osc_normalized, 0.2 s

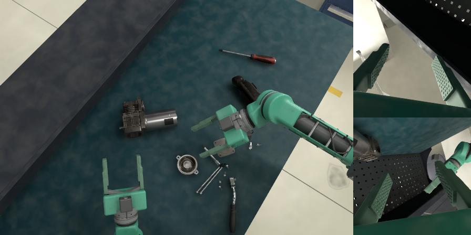R 471 -17 190, 50 72 -47, -80 60 7, 78. L 594 171 278, 57 -68 47, 66 72 23, 78. Base. Camera 354 202 1033, 24 -27 -93, -79 -61 -3

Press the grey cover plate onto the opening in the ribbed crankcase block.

[-0.145, -0.164, -0.258, -0.294, 0.189, 0.036, -0.50, -0.201, -0.108, -0.146, 0.055, 0.110, -0.283, -0.50, 0.000, 0.000, 0.000]
